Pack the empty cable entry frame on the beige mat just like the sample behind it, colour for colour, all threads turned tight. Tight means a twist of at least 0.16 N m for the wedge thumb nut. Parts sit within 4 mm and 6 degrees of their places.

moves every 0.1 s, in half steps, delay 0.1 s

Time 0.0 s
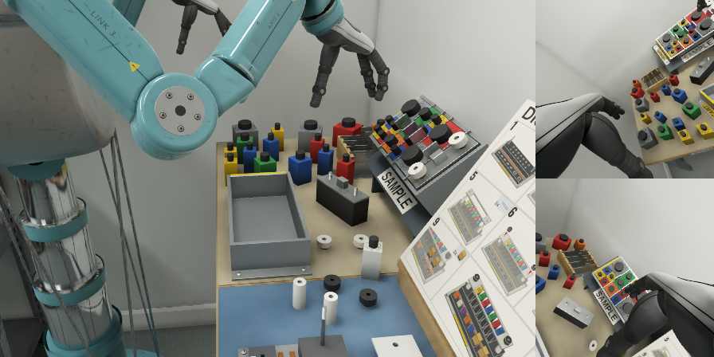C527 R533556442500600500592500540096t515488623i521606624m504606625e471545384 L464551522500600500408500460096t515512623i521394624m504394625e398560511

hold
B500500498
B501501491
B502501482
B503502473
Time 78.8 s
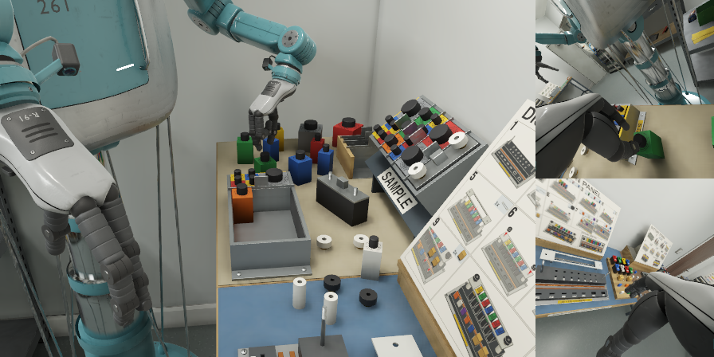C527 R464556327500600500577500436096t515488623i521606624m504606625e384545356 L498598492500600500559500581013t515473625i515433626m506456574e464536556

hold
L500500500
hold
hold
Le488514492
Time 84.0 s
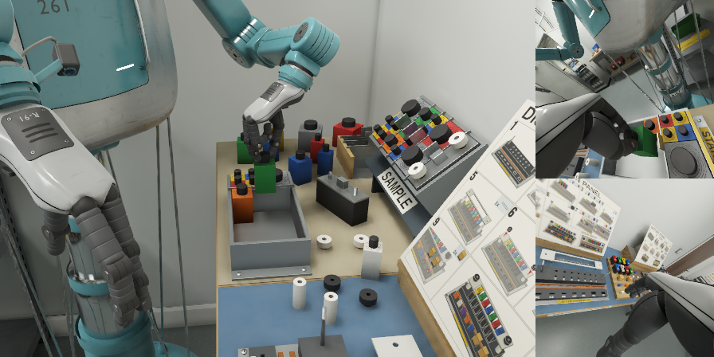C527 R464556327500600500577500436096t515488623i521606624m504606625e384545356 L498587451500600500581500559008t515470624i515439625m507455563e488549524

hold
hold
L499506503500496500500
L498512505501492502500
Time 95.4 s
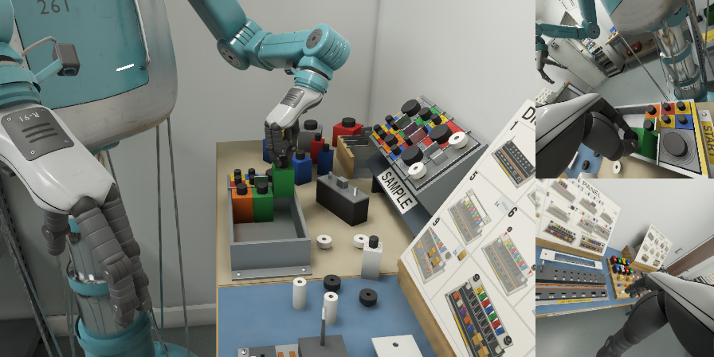C527 R464556327500600500577500436096t515488623i521606624m504606625e384545356 L506590453498600501565501576008t515470624i515439625m506455563e485551525

L499532498502500499500
L500538500504500500500
L501542502
L501538502
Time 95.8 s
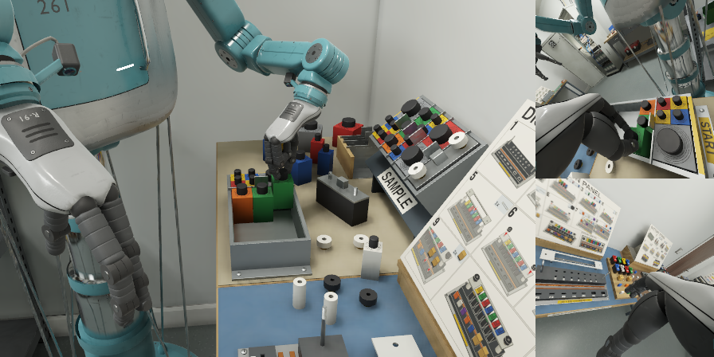C527 R464556327500600500577500436096t515488623i521606624m504606625e384545356 L506599453498600503565499576008t515470624i515439625m506455563e483552524

L501530502
L499520503
L500514500
L500508500i503518493
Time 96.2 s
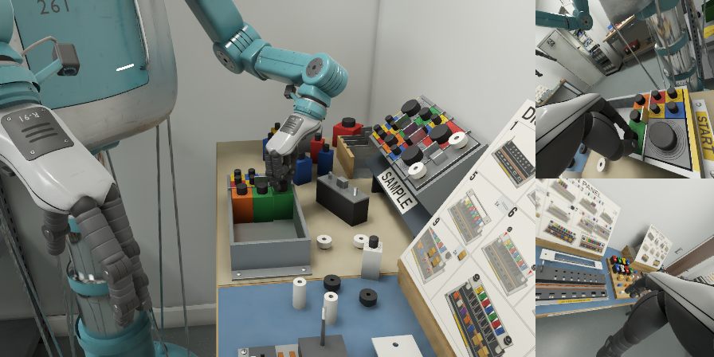C527 R464556327500600500577500436096t515488623i521606624m504606625e384545356 L506604454498600503565499576008t516470624i515439625m506455563e482552524

hold
L500500500502500499500
hold
Lt502480493
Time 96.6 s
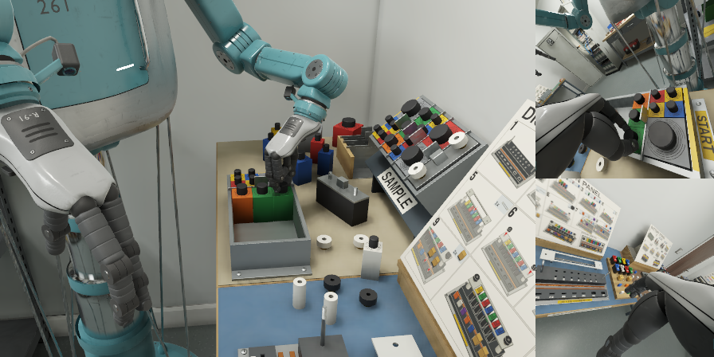C527 R464556327500600500577500436096t515488623i521606624m504606625e384545356 L506604453498600503565499576008t516470624i515439625m506455563e482552523

L500502500t501485495i502514495
Lt501495499i501505499
Lt500501500i500499500
Lt500501500
Lt500501500i500498500
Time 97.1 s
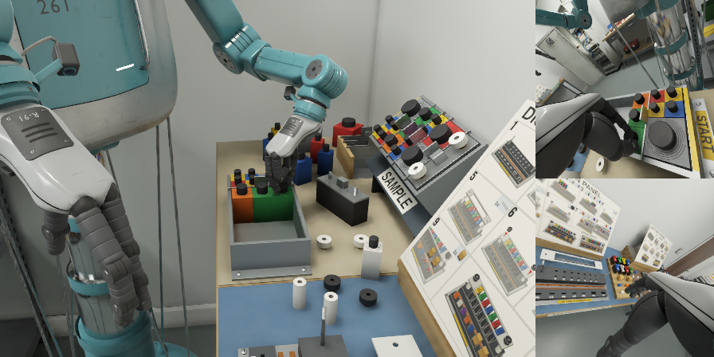C527 R464556327500600500577500436096t515488623i521606624m504606625e384545356 L506604453498600503565498576011t516472624i515438626m506455563e482552523

Lt500502500i500498500
Lt500503500i500497500
L500500500
Lt500501500i500497500m500500502
Lt500499500m500501505
L501494502t500498500m500501506
L503472501m500503505
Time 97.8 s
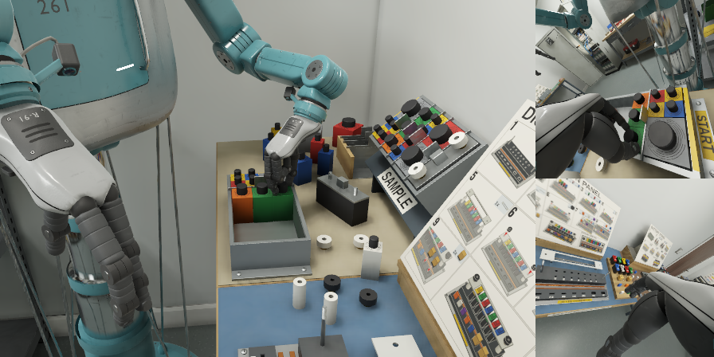C527 R464556327500600500577500436096t515488623i521606624m504606625e384545356 L506604453498600503565498576015t516475624i515433626m506456566e483552523

L507448508500498500500m500502505e506494510
L527444526500488500500m500501504
L548458548500480500500
L565478563498474501500m500499502
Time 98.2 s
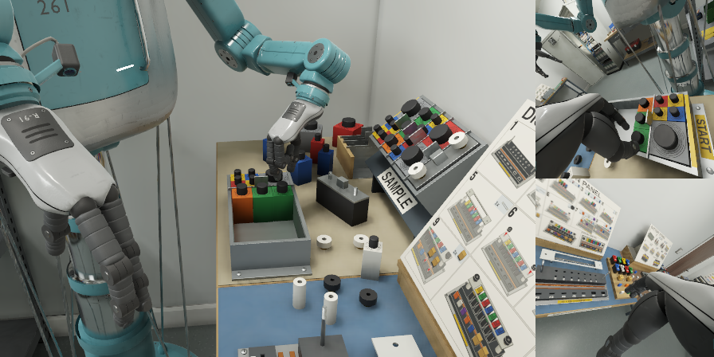C527 R464556327500600500577500436096t515488623i521606624m504606625e384545356 L510595457499600503561498580013t516473624i516433626m506458571e484550528

L572492571497470499500m500499502
L574500575499470498500
L576502574501470497500
L575500572499470498500m500499501
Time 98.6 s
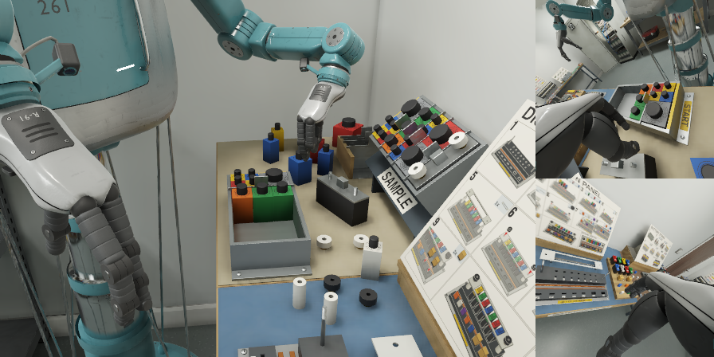C527 R464556327500600500577500436096t515488623i521606624m504606625e384545356 L523593470498600502545499589013t516473624i516433626m507457573e484546534

L575500572499470498500e505486513
L573500573500470500500e509488507
L575500572502470499500
L575500572501470497500
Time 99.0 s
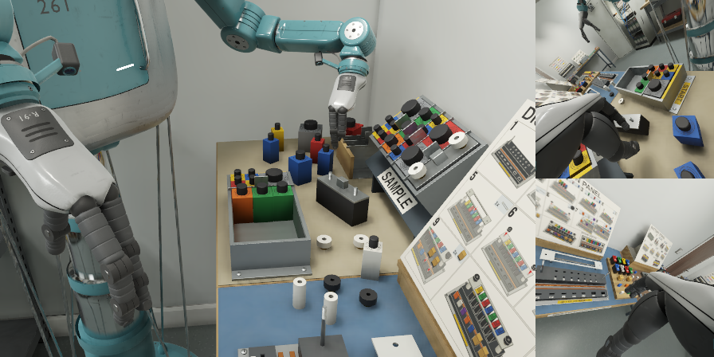C527 R464556327500600500577500436096t515488623i521606624m504606625e384545356 L539593485498600501524500597014t516473624i516433626m507456574e486543538

L575500572501470497500
L573500573499470498500
L572502569499472498500
L558512555501478497500
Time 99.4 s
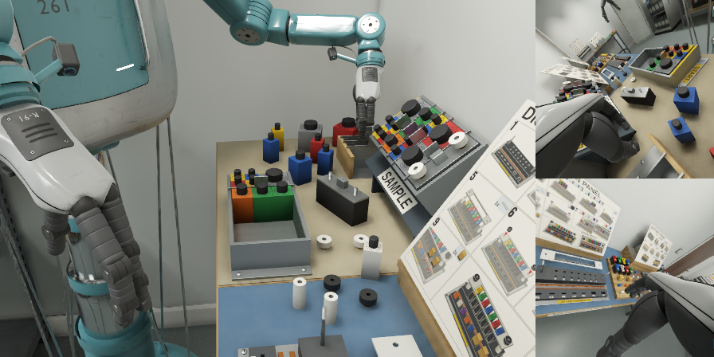C527 R464556327500600500577500436096t515488623i521606624m504606625e384545356 L554593501499600500503500600014t516473624i516433626m507456574e491539538

L540520538501484497500
L521516520
L507506508502496499500
hold
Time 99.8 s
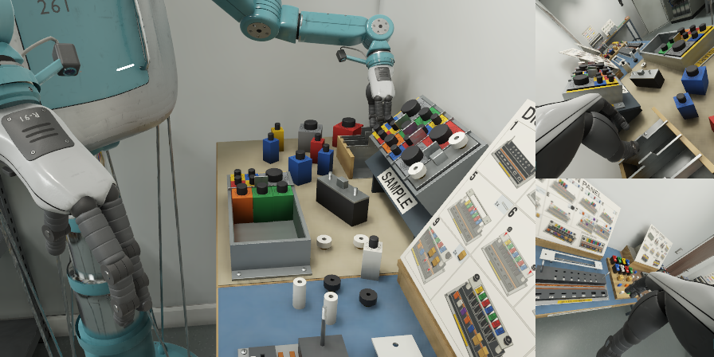C527 R464556327500600500577500436096t515488623i521606624m504606625e384545356 L564596510500600500490500600014t516473624i516433626m507456574e496536536

hold
hold
L499516498t500495500i500506500
L499530498499502498500
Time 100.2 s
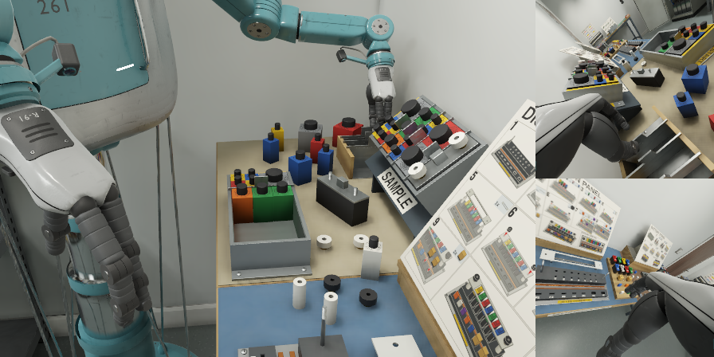C527 R464556327500600500577500436096t515488623i521606624m504606625e384545356 L564596510500600500490500599014t516473624i516433626m507456574e496536536

L500534500
L500528500500500500500t500495499i501506498m500500499
L500518500t499499500i500501500m499500500
hold
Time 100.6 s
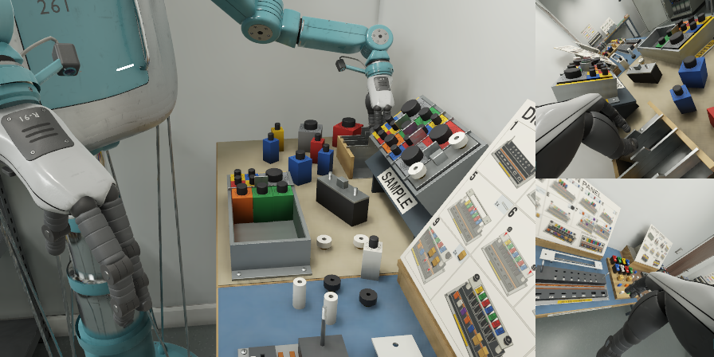C527 R464556327500600500577500436096t515488623i521606624m504606625e384545356 L564603510500600500490500600004t516467624i516440625m507456574e497537533

Lm500500501
hold
Lt500498500i500504500
Lt500495500i500506500
Lt500495500i500506500
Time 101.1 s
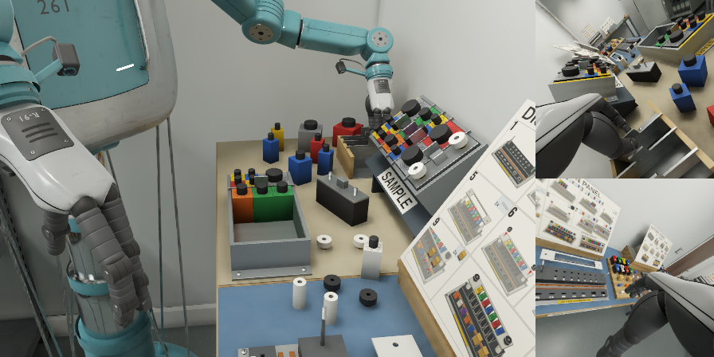C527 R464556327500600500577500436096t515488623i521606624m504606625e384545356 L564603510500600500490500600002t515466624i516442626m506456575e497537533

Lt500495500i501507500
Lt500495500i501506499
Lt500495500
Lt500498499
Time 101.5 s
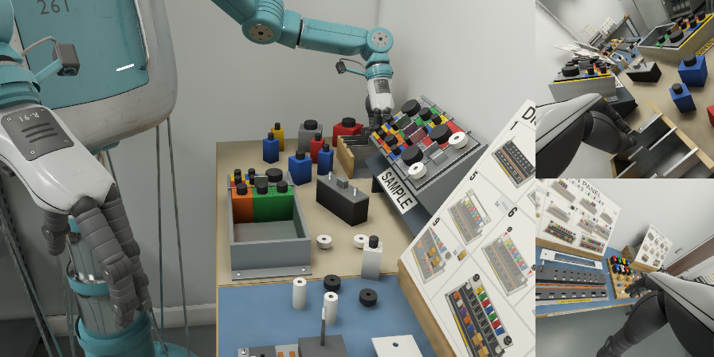C527 R464556327500600500577500436096t515488623i521606624m504606625e384545356 L564603510500600500490500600000t515462625i516447626m506456575e497537533

Lt500495498i501507498m500500498
L500496500t500494497i501508497m500500497
L500470500
L500438500t501493498m500500497
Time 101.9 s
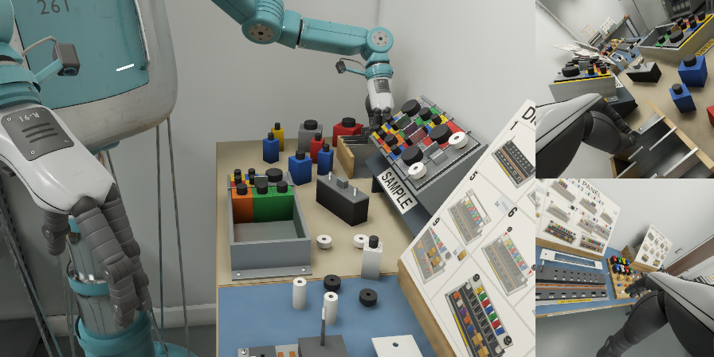C527 R464556327500600500577500436096t515488623i521606624m504606625e384545356 L564601510500600500490500600000t515462624i517448625m506456572e496537534

L500410500i501507498m500500497
L492398497m500500497
L465418477500502500500
L436450456500504500500m500500497
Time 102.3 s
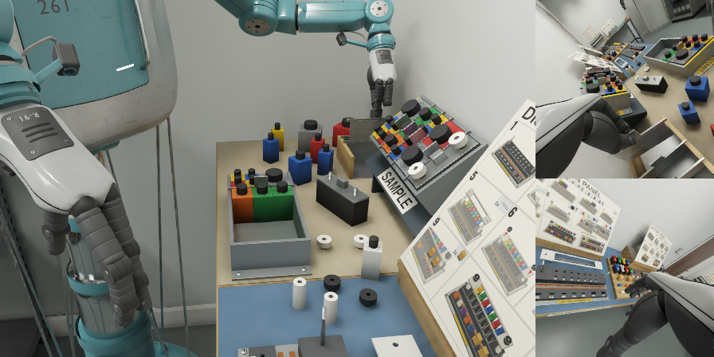C527 R464556327500600500577500436096t515488623i521606624m504606625e384545356 L563583509501600500490500600000t515461624i516448626m506456569e494534540

L415478445498506501500
L406492440498506501500
L405500436498506501500m500500497
L408500435498508501500
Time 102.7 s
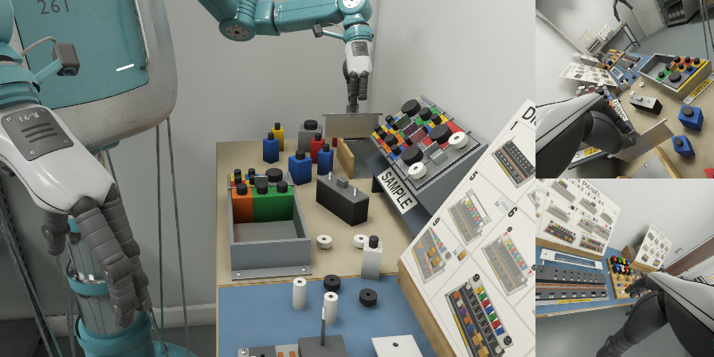C527 R464556327500600500577500436096t515488623i521606624m504606625e384545356 L542579496501600500494500600000t515462624i516448626m506456566e479540546

L411500431499508503500
L414500426499506503500
L419500422500506500500
L423500418500506500500e479526478
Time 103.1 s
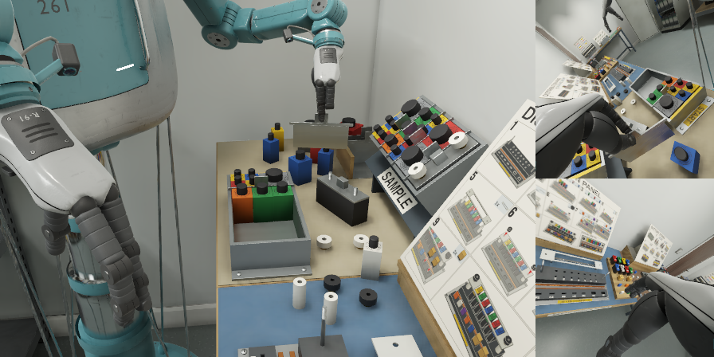C527 R464556327500600500577500436096t515488623i521606624m504606625e384545356 L524579480501600501499499600000t515462624i516448626m506456564e471544546

L429500411498506501500e490528468
L434500407498508501500e498528462
L438498406498508501500e506528455
L442500405498506501500e509532445
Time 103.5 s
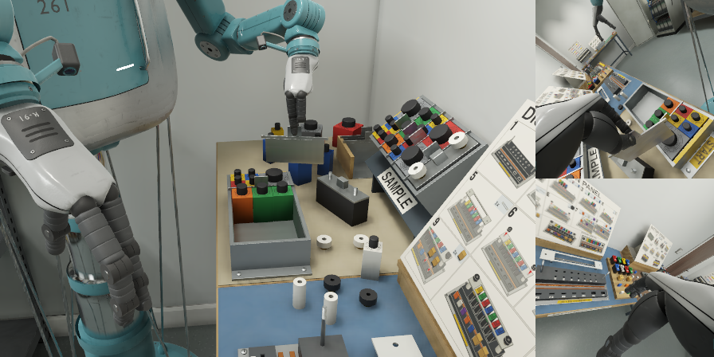C527 R464556327500600500577500436096t515488623i521606624m504606625e384545356 L511579464501600500504500600000t515462624i516448626m506456564e470549540

L443500402498506501500e510532436
L445504408500506500500e505530434
L458522430500504500500
L475540458
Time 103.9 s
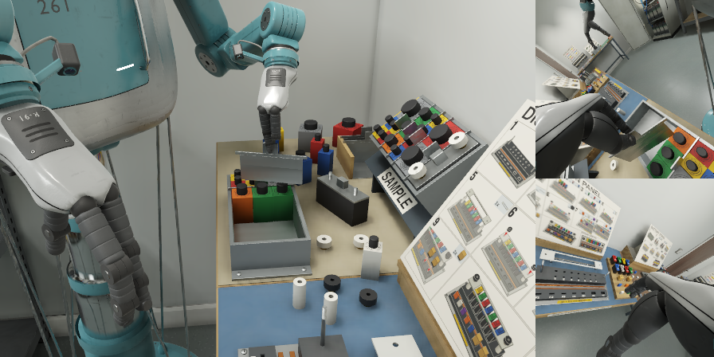C527 R464556327500600500577500436096t515488623i521606624m504606625e384545356 L499581443501600501508499600000t515462624i516448626m506456564e471556525

L489532483498502501500
hold
L500502500
hold
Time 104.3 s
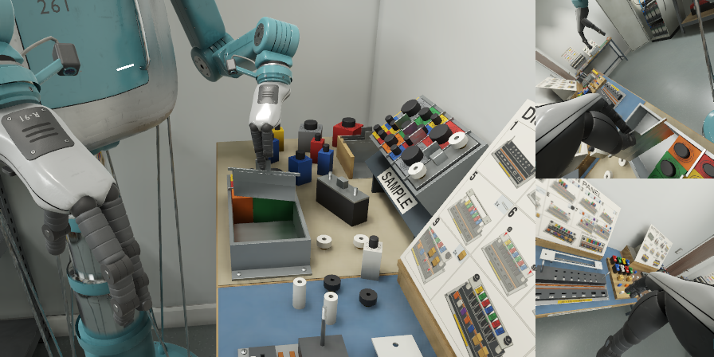C527 R464556327500600500577500436096t515488623i521606624m504606625e384545356 L498586441500600500509500600000t515462624i516448626m506456564e469557524

L500500500t502493498
hold
hold
L500504494501498502500
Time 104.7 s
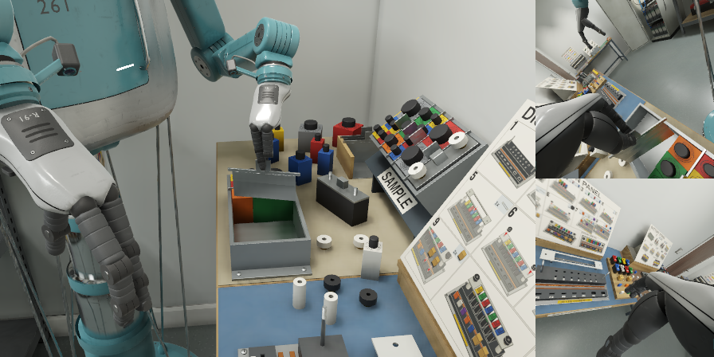C527 R464556327500600500577500436096t515488623i521606624m504606625e384545356 L498586441500600500509500600000t515462624i516448626m506456564e469557524

L498510490
L499514492
L501518497
L501522502
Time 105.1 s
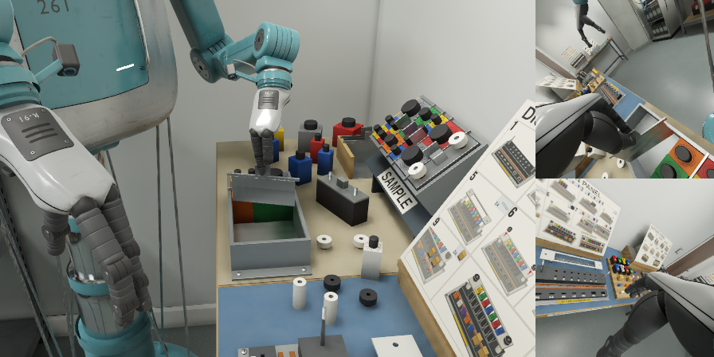C527 R464556327500600500577500436096t515488623i521606624m504606625e384545356 L498588439499600500508500600000t515462624i516448626m506456564e469558523

L499526503500498500500
L500524504500492500500
L499520509500484500500
L501518513500480500500
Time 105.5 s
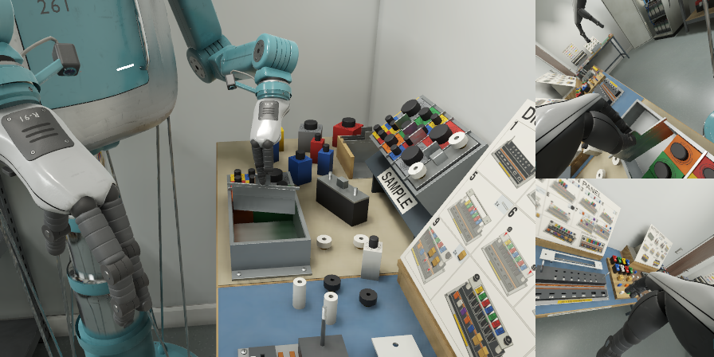C527 R464556327500600500577500436096t515488623i521606624m504606625e384545356 L498594440499600500502500600000t515462624i516448626m506456564e465558524

L499518515500478500500
L501518515500478500500
L499518513500478500500
L499518513500478500500e460504501
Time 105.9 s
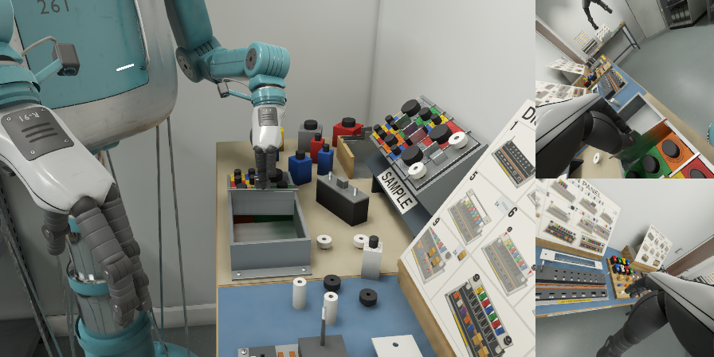C527 R464556327500600500577500436096t515488623i521606624m504606625e384545356 L497597443499600500486500599000t515462624i516448626m506456564e458558526

L501516513500480500500
L501516508500488500500
L500518504
L501516502
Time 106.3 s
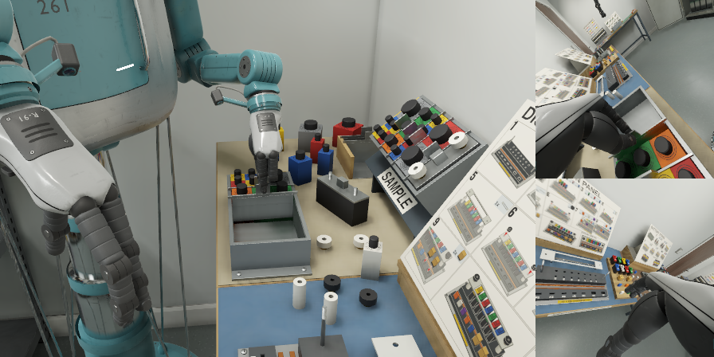C527 R464556327500600500577500436096t515488623i521606624m504606625e384545356 L498601445499600500477500597000t515462624i516448626m506456564e453559526

L498512501
L498506501
hold
hold
